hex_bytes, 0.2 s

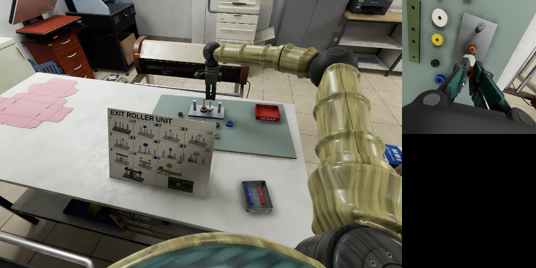R 51 591 860, 0 100 0, 14 0 99, 13. Base. Head -24 46. Camera 719, 0 72 70, 100 0 0

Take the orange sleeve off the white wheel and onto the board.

6A68C1746800800800FFF800800800800800
